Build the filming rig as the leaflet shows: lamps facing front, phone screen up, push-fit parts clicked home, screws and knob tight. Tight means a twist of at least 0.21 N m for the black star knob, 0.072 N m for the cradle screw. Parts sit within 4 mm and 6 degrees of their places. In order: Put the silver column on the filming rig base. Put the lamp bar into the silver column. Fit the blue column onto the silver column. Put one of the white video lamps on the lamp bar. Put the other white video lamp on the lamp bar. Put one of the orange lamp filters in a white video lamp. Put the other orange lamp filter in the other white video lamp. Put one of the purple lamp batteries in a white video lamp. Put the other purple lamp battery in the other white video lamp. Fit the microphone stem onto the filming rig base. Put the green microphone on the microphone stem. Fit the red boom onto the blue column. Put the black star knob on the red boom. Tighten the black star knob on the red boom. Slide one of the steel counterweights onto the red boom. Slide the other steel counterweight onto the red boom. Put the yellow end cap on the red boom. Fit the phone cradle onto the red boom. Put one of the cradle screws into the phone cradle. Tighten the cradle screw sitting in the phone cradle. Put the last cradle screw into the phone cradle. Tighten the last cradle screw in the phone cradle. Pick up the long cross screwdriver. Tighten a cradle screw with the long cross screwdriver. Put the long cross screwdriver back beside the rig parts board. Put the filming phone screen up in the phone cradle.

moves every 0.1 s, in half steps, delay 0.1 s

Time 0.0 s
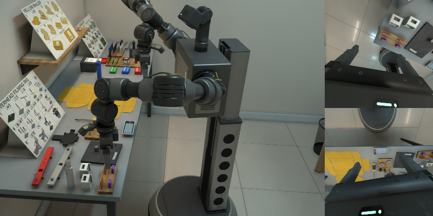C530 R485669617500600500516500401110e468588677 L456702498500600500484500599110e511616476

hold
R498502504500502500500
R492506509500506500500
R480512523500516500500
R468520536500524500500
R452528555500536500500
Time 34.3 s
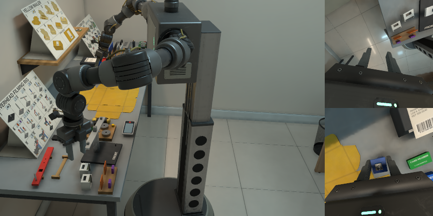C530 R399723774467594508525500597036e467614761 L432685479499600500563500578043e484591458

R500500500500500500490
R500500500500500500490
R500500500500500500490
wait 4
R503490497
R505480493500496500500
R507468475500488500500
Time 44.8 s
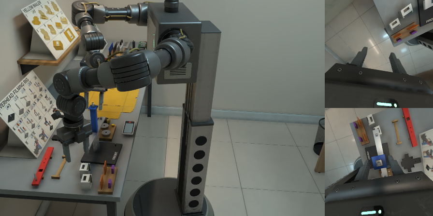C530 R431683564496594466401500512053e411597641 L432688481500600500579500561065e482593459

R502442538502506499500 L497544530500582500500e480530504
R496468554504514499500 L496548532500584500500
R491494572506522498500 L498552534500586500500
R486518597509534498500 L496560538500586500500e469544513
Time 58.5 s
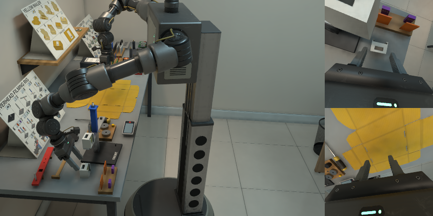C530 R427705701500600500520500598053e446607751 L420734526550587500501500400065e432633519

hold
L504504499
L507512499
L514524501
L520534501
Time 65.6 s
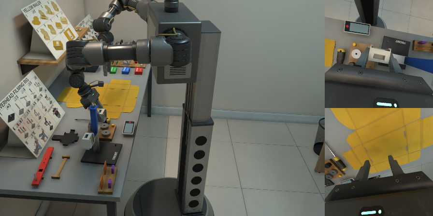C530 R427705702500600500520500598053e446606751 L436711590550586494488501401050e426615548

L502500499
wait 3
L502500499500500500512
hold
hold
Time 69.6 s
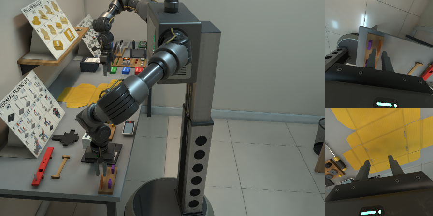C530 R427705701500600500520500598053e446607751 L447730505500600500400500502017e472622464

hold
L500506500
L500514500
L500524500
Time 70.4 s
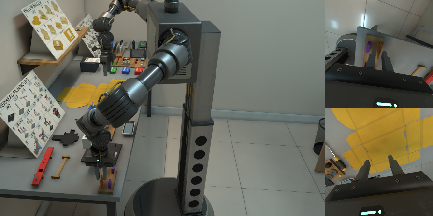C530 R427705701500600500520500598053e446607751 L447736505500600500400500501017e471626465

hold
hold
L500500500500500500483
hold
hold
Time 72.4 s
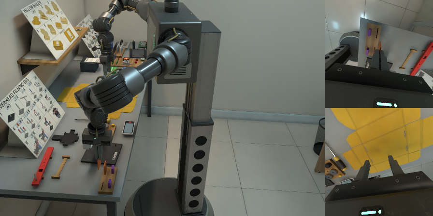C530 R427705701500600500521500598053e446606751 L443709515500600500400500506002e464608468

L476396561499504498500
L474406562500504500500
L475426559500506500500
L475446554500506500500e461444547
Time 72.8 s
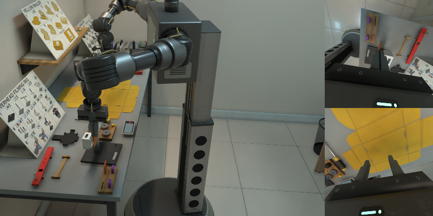C530 R427705701500600500521500598053e446606751 L438690527500600500400500509002e456596475

L481472543e466454546
L485490532500504500500e475468532
L493504517e485494519
L497508505e494500505
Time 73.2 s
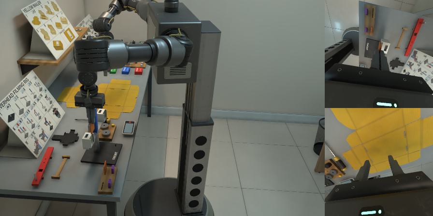C530 R427705702500600500520500598053e446606751 L435685535500600500401500512002e450590482

hold
hold
L500500500
hold
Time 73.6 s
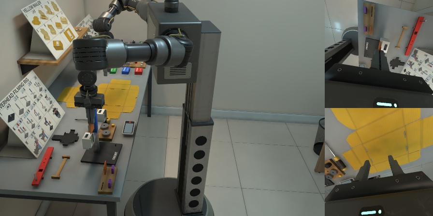C530 R427705701500600500520500598053e446606751 L435686535500600500401500512002e450590483

hold
hold
hold
L495504504
L492510509
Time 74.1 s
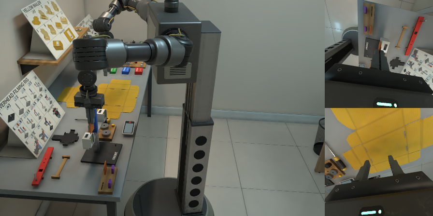C530 R427705701500600500520500598053e446606751 L434686535500600500401500512002e450590483

L488524513
L488532513
L489532509
L495526504500500500500
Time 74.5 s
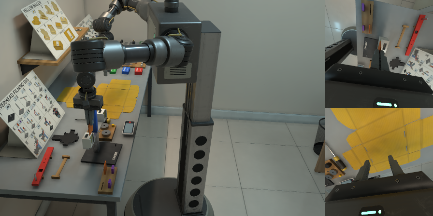C530 R427705702500600500521500598053e446606751 L432690537500600500401500512002e447594486

L500518500
L502512499
L500508500
L500506500
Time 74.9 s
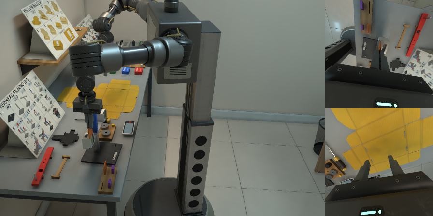C530 R427705701500600500520500598053e446606751 L432694537500600500401500512002e446596486

hold
hold
hold
L500508500
L500516500
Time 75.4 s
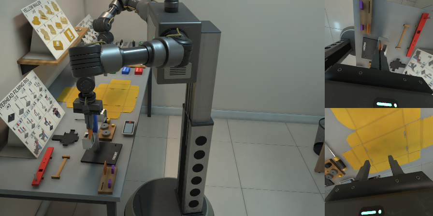C530 R427705701500600500520500598053e446606751 L432694537500600500401500512002e446597486

L500528500
L500532500
L500536500
L500532500
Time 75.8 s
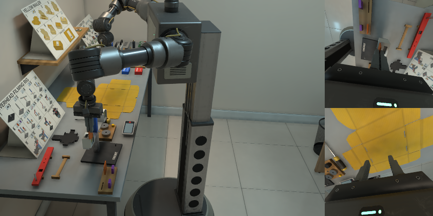C530 R427705701500600500520500598053e446606751 L432700537500600500401500512002e445602486

L500524500
L502516499
hold
hold
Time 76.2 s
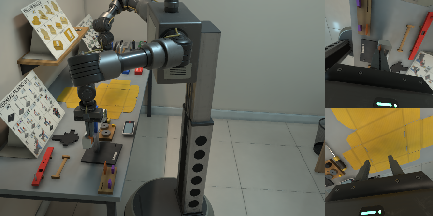C530 R427705701500600500520500598053e446606751 L432704537500600500401500512002e445605486

L500500500
hold
hold
L500500500500500500512
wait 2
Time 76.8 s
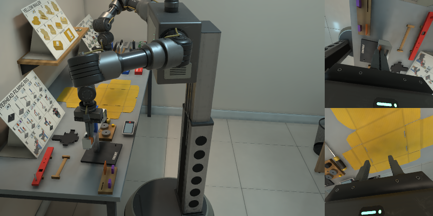C530 R427705701500600500520500598053e446606751 L432704537500600500401500512013e445605487

hold
hold
hold
hold
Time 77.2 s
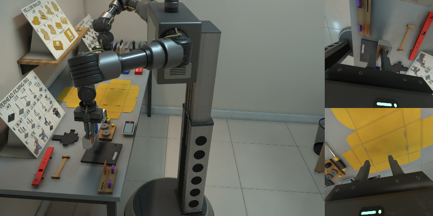C530 R427705701500600500520500598053e446606751 L432704537500600500401500512014e445605487

hold
L500492500
L502482499
L507472496504498499500
L518470490507496499503
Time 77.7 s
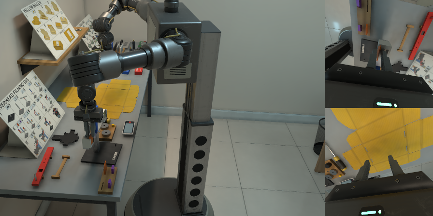C530 R427705701500600500520500598053e446606751 L432702537500600500401500512014e446603485

L533484480514494498500
L543506470517492498500
L542536469520492499500e565534435
L535558473517494498500
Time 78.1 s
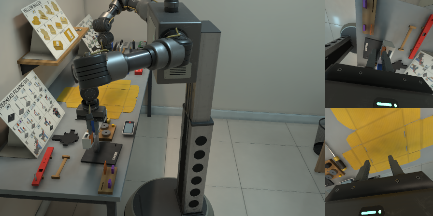C530 R427705702500600500520500598053e446606751 L438701533501600509400500508017e457605474

L530580477517494498500
L530592477516494500500
L529594475516494500500
L526584478513494499500
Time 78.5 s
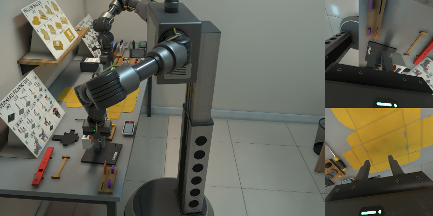C530 R427705702500600500520500598053e446607751 L444716529501598520400500504017e467618466

L518566487508496501500
L510548496504498502500
L503528503
L501516504
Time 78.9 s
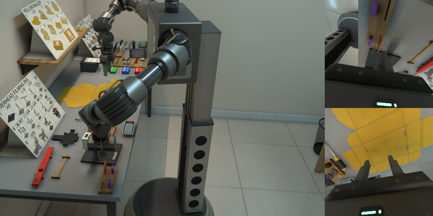C530 R427705701500600500521500598053e446607751 L447729526501597525400500502017e471625465

hold
hold
hold
hold
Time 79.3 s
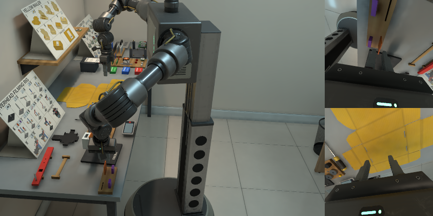C530 R427705701500600500520500598053e446607751 L447730527501597525400500502017e471625465

hold
L498506501
L500512503e492504507
L500522506e491510508
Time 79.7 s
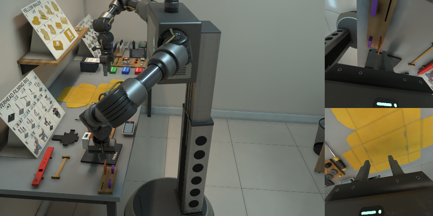C530 R427705701500600500520500598053e446606751 L447731527501597525400500502017e470626466

L501526507503502500500e491514511
L499526508e494516508
L500520506e495514507
hold
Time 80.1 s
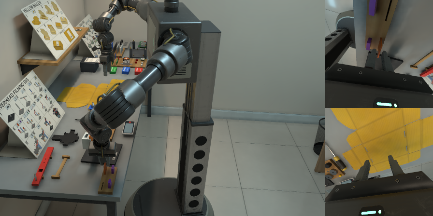C530 R427705701500600500520500598053e446606751 L447736528501596526400500503017e469629467

hold
hold
L500500500500500500483
hold
hold
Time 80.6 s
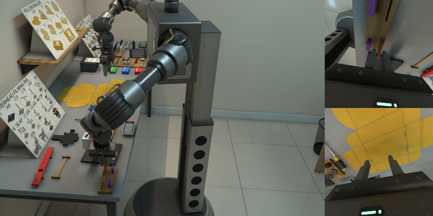C530 R427705701500600500520500598053e446606751 L447736528501596526400500503006e469629468

hold
hold
hold
L500492500
L502480499
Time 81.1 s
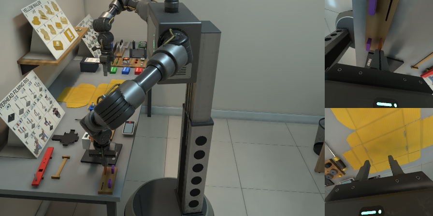C530 R427705701500600500520500598053e446607751 L447736528501596526400500503002e469629467

L503462497498502501500
L507450496
L510446499500506500500
L510450505
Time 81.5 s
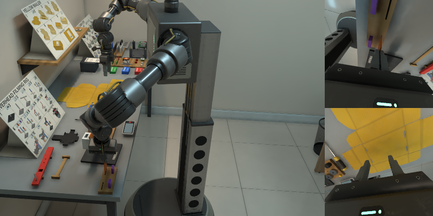C530 R427705701500600500520500598053e446606751 L448729528500597526400500504002e471624465

L506448522499506498500
L498442544499506498500
L492430568500506500500
L488422584500504500500e432458546
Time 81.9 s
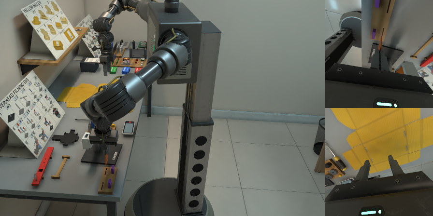C530 R427705701500600500520500598053e446607751 L449718533502597526400500508002e466618467

L485416595500504500500e419448560
L483416599e414444572
L482420601502504499500e418444582
L483424602e423442591
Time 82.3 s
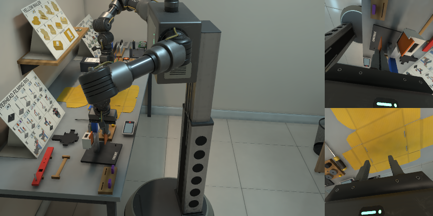C530 R427705701500600500521500598053e446606751 L446702551502597526400500510002e450608480

L483430602
L483438602500502500500
L482454592
L484474583
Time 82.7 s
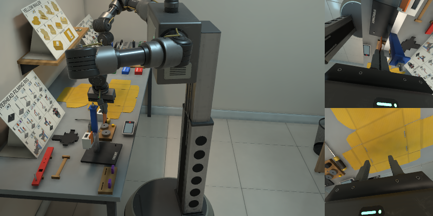C530 R427705701500600500520500598053e446606751 L442689571503597525401500512002e438598499

L490494562
L492508539
L496514520
L498512507
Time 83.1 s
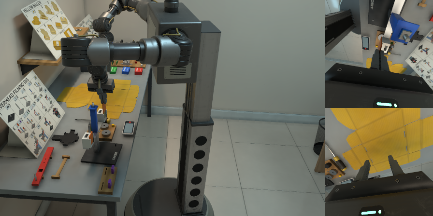C530 R427705702500600500520500598053e446607751 L440688582503597525401500512002e433599508

hold
L500502500
hold
hold
hold
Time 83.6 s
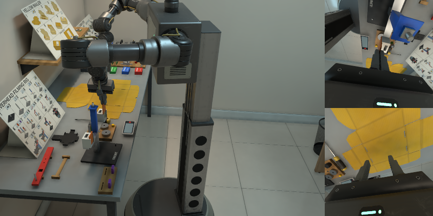C530 R427705701500600500520500598053e446607751 L440689583503597526401500512002e433599508

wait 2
L499502508
L497504518
L495506531500502500500
L492508539e485500537
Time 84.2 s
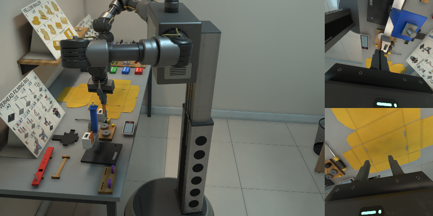C530 R427705701500600500521500598053e446607751 L440690585503597526401500512002e432600511

L494510532
L494512521
L499512508
L501512502
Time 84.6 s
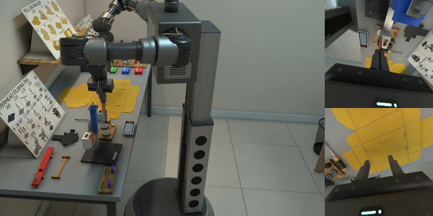C530 R427705702500600500520500598053e446606751 L439692591503597526401500513002e430601516

L500510497
L499508498
hold
hold
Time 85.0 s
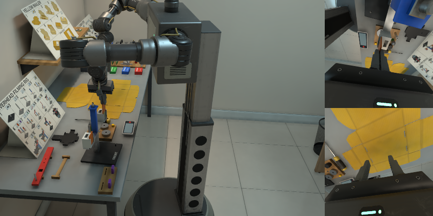C530 R427705701500600500520500598053e446606751 L439694590503597526401500512002e430603516

hold
L502508499
L502516499
L502526499
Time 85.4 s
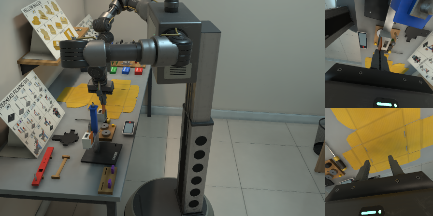C530 R427705701500600500520500598053e446606751 L439695590503597526401500513002e430604516

L500532500
L500536500
L500534500
L500524500
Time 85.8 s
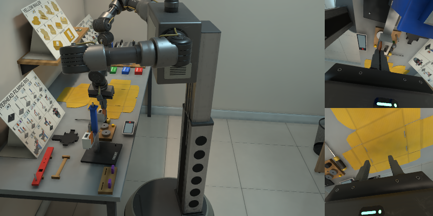C530 R427705701500600500520500598053e446606751 L439701590503597526401500513002e430610517

L500516500
hold
hold
hold
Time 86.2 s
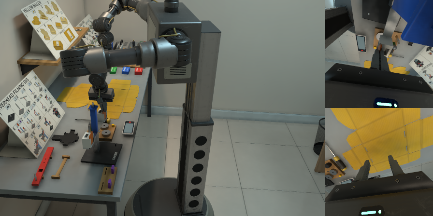C530 R427705701500600500520500598053e446606751 L439704590503597526401500513002e430611517

L500500500500502500512
hold
hold
hold
hold
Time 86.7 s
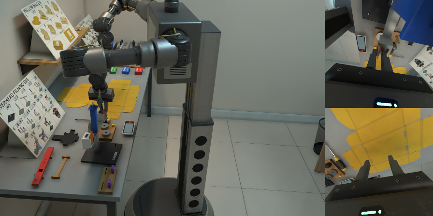C530 R427705701500600500520500598053e446606751 L439704590504597526401500513014e430611517

hold
L500490497
L499478493500498500500
L496460483500492500500
L491444471499484498528
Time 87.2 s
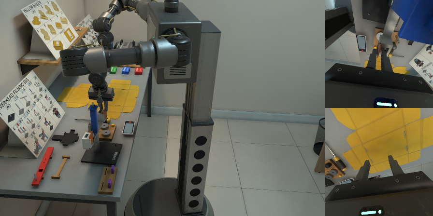C530 R427705701500600500520500598053e446606751 L438701590503597526401500512014e430608515

L481428450494468500500
L471416430492452499500
L468418414492440499500e537412442
L473428405490436498500
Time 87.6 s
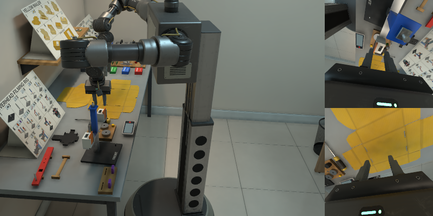C530 R427705702500600500520500598053e446606751 L434687579498597522401500488042e435594505

L488460391489434496500
L500492381490434495500
L514528376490440495500
L523552377492444494500
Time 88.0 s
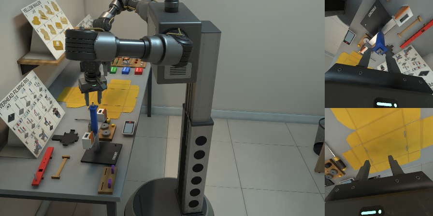C530 R427705702500600500521501598053e446606751 L432680558492599514415500447042e444589490

L534570383492448494500e549546425
L536578389495448494500e555552429
L538582398495450494500
L541588401495450494500
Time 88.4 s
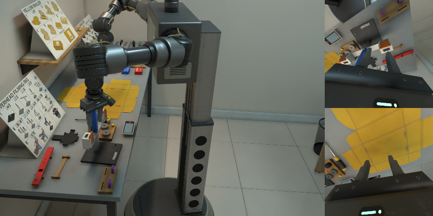C530 R427705701500600500520500598053e446606751 L438694536492599507439501421042e455599476

L545592408495452494500
L546596412495452494500
L547598420496452493500
L545598424496454493500
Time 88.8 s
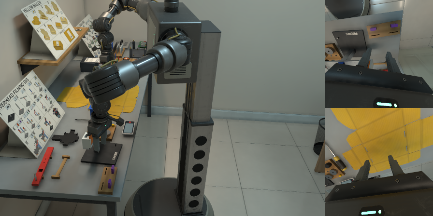C530 R427705701500600500521500598053e446606751 L447712518496600502468500405042e467613466

L540588433498458494500
L533576447499466496500e551550477
L522558465500476497500e538542486
L513544481
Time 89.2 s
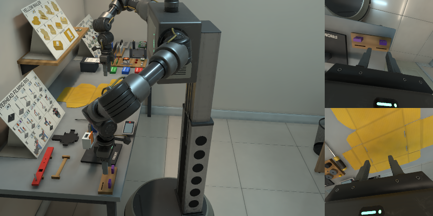C530 R427705701500600500520500598053e446606751 L454729506500600500494500400042e476623462

L505526493500496500500
L502514499
hold
hold
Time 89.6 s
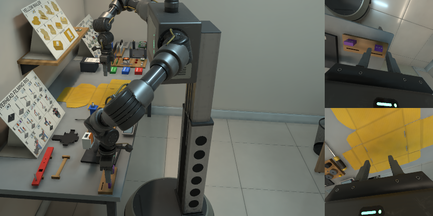C530 R427705701500600500520500598053e446606751 L455734504500600500498500400042e477625461

L500500500
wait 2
L498506501
L498516501500498500500
L500526500
